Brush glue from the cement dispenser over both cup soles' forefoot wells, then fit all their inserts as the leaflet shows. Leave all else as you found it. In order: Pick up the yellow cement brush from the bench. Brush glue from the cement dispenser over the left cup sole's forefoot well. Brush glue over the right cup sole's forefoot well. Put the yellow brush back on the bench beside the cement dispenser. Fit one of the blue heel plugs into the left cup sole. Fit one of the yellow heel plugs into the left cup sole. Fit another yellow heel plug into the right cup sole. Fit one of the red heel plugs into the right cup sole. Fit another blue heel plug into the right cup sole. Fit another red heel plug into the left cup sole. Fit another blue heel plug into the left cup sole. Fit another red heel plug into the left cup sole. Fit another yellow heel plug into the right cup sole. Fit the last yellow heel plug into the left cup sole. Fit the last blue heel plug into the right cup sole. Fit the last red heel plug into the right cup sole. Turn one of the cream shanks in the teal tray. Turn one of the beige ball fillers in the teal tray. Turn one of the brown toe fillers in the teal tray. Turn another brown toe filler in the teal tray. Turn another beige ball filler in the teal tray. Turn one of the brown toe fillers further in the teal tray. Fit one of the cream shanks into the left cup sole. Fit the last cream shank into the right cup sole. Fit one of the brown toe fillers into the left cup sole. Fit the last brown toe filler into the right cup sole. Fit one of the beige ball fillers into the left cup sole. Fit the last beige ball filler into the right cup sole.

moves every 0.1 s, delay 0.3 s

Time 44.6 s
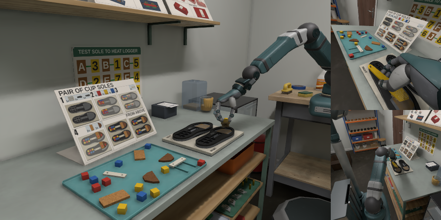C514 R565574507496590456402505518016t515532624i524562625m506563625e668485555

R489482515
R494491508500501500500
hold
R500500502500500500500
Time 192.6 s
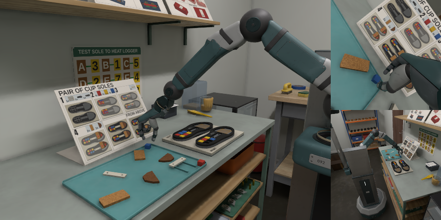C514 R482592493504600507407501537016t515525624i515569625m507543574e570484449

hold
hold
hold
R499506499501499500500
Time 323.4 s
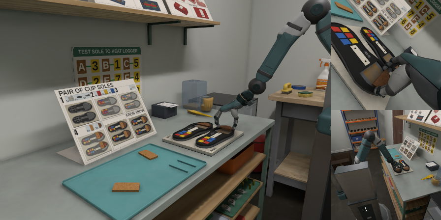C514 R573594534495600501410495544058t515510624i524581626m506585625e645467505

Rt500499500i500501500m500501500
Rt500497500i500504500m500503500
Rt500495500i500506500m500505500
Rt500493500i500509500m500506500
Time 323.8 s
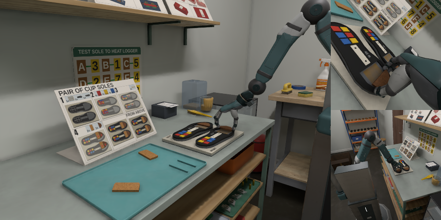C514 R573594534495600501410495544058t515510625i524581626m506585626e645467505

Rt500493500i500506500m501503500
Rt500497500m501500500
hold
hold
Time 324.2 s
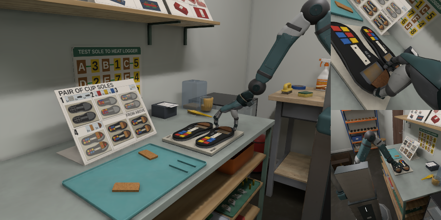C514 R573594534495600501410495544070t515505625i524589626m506591626e645467505

R500499500t500501500
R500492501
R501485502
R503482504500501500500
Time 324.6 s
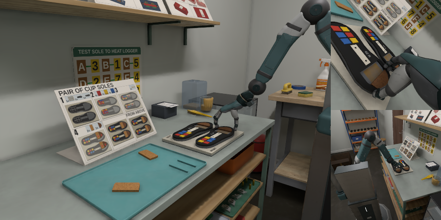C514 R573594534495600501410495544073t515503625i524591626m507590626e645467505

R504484507500502500500
R502490506
R501496503
hold
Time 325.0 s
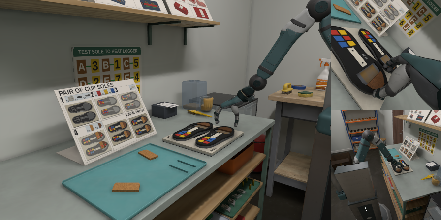C514 R574588535495600501411495545072t515503625i524591626m507590626e648465504

hold
hold
hold
hold
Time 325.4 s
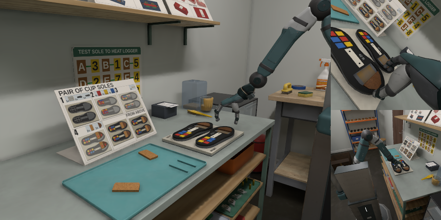C514 R575586536495600501411495546072t515503625i524591626m507590626e651464503

R492500492500498500500t500490500i500509500m500509500
R482501483500495500500
R469502471500491499500
R458502461499489499500
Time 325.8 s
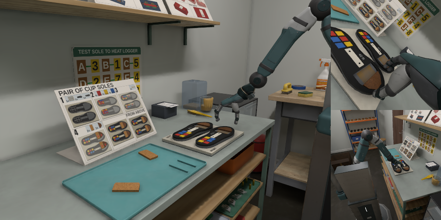C514 R574586536495600501411495545072t515503625i524591626m507591626e651464503

R451502454499488499500
R449502451499488499500
R448502450499488499500
R448502450499489499500
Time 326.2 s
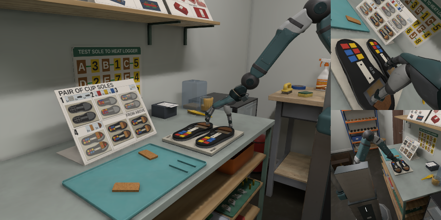C514 R561587524496600500406496533091t515493625i524600626m507599626e645466501

R448503449499489500500
R448503449499490500500
R450504451499491500500
R454506454499492500500
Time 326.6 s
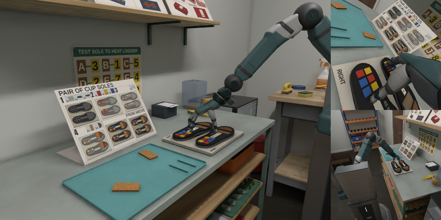C514 R539588504499600499401499517091t515493625i524600626m507599626e633473495

R468512467500495500500
R483515482500497500500
R493511493
hold
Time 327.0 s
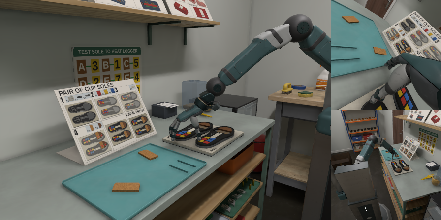C514 R520590485500600498400500504091t515493625i524600626m507599626e621484488

hold
R501500499
hold
hold
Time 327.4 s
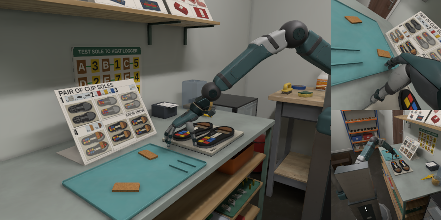C514 R517594482500600498400500503091t515493625i524600626m507599626e617489486

R500500499
B505500500
B516500500
B529500502
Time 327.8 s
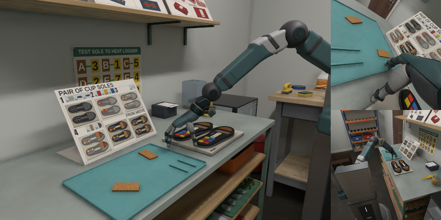C514 R517594482500600498400500503091t515493625i524600626m507599626e617489486

B541500503
B550500504
B558500505
B564500506
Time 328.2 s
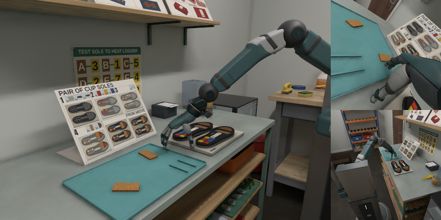C514 R512594475500600498400500503091t515493625i524600626m507599626e613489481

B567500506
B568500505
B566501505
B563501505
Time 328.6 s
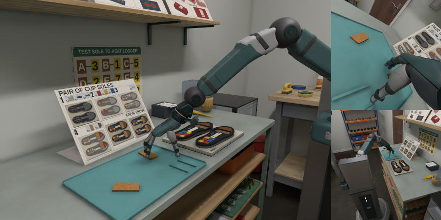C514 R496594454500600498400500501091t515493625i524600626m507599626e598489462

B557500504
B548500502
B538500503
B527500502
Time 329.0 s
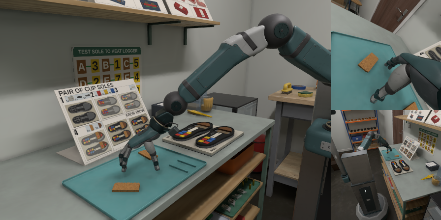C514 R478594430500600498400500500091t515493625i524600626m507599626e580489440

B515500501
hold
hold
hold
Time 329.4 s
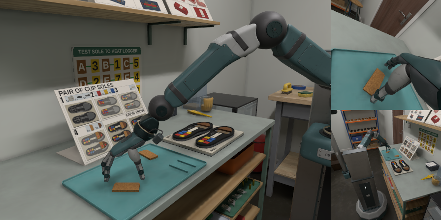C514 R469594418500600498400500499091t515493625i524600626m507599626e569489426

hold
hold
hold
hold
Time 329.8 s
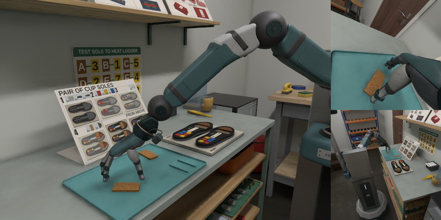C514 R469594417500600498400500499091t515493625i524600626m507599626e569489425

hold
hold
hold
hold
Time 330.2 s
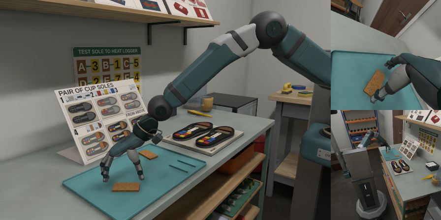C514 R469594417500600498400500499091t515493625i524600626m507599626e569489425

R503507497500499500500
R506514495
R505517496
R502515498t500505500i500495500m500495500
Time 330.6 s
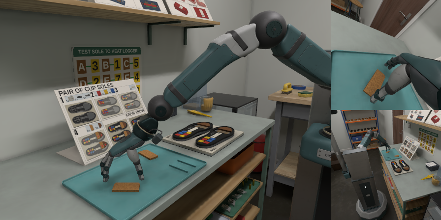C514 R469594417500600498400500499091t515493625i524600626m507599626e569489425

R501509500t500511500i500489500m500489500
Rt500511500i500490500m500489500
Rt500499500i500502500m500498500
Rt500503501i499501500m499500500
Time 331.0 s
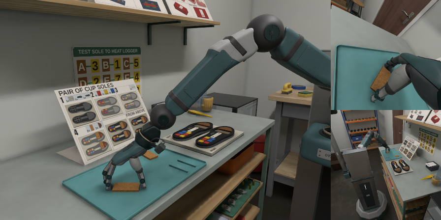C514 R471600416500600498400500498086t515496625i524596626m507598625e567491424

Rt500506501i499499500
Rt500508500i500496500m500496500
Ri500497500
hold
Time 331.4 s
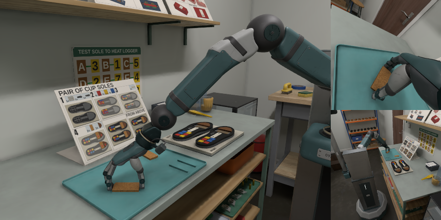C514 R471600416499600498400499498078t515500625i524594626m507593625e567491425

Rt500506500i500496500m500495500
Rt500507500m500494500
R501498500i500496500
R501491500
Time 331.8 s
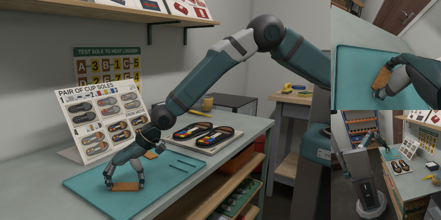C514 R471601416500600498400499498075t515502625i524593626m507593625e567491425

R502482503
R504476510500502500500
R511482527499506500500t501509500
R519492544498510500500
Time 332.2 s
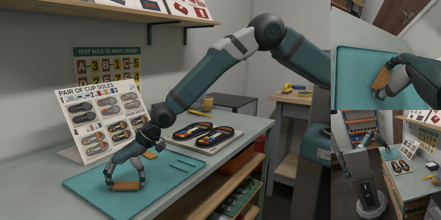C514 R471598416500600498400500498075t515501624i524592625m507591625e568491425

R523497555498512500500
R525498558498513500500
R525499559498514500500
R525499560498514500500
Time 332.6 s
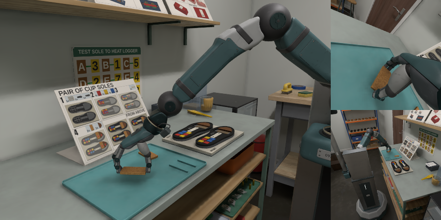C514 R477592429499600496400500509075t515502624i524592625m507591625e573484429

R525498561499514500500
R526498561499514500500
R526498560499514500500
R526499560499514500500
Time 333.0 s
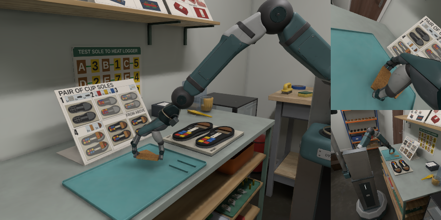C514 R487592453498600494404500528075t515502624i524592625m507591625e578479438

R525499558499514501500
R523499554499513501500
R519499542499510500500
R513499529499507500500
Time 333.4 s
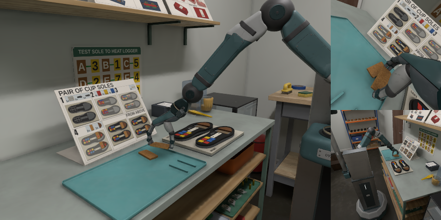C514 R497591477496600492412500547075t515502624i524592625m507591625e584476447

R506499515
R502500506
R501500502
hold
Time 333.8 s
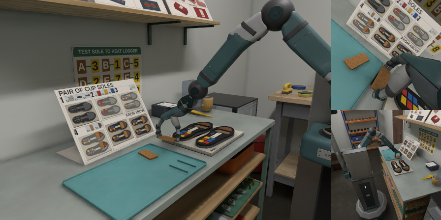C514 R504591492494599491419500559075t515502624i524592625m507591625e587476454

hold
R500500500500500500500
hold
hold
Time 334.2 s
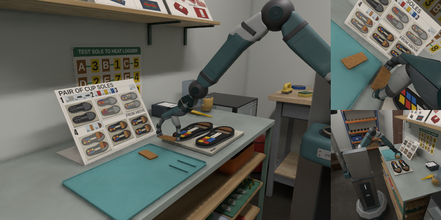C514 R504591493494599491419500559075t515502624i524592625m507591625e587476454

hold
hold
hold
R500500499
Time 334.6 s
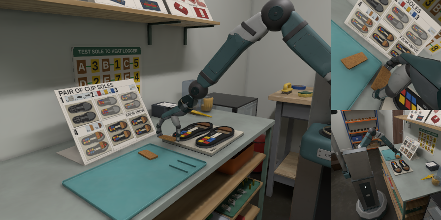C514 R504591493494599491419500559075t515502624i524592625m507591625e587476454

hold
hold
hold
B497500500
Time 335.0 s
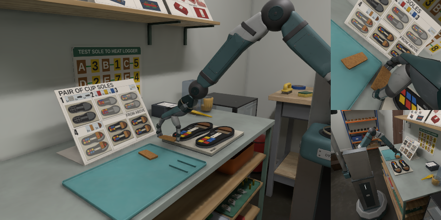C514 R504591493494599491419500559075t515502624i524592625m507591625e587476454

B488500499
B474500498
B461500496
B450500494
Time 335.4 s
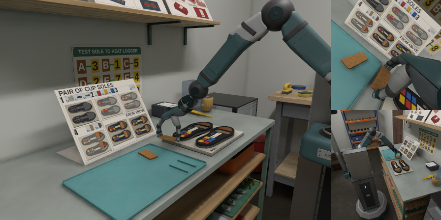C514 R504591493494599491419500559075t515502624i524592625m507591625e587476455

B442500493
B437500493
B436501493
B437501493
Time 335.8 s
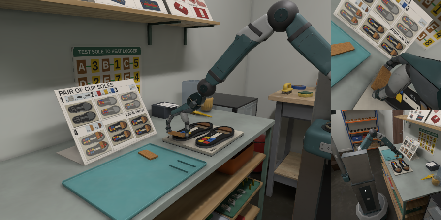C514 R516591508494599491420500560075t515502624i524592625m507591625e597476467

B442500495
B451500497
B462500496
B475500497
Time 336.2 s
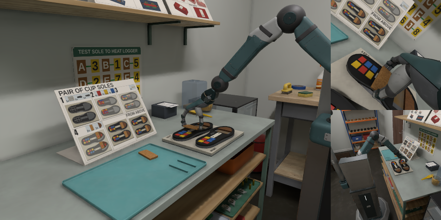C514 R534591532493599491421500561075t515502624i524592625m507591625e614476488

B488500499
hold
hold
hold
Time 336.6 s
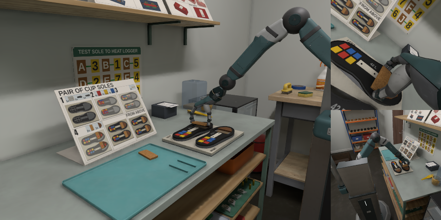C514 R544591544493599491422500562075t515502624i524592625m507591625e625476501

hold
hold
hold
hold
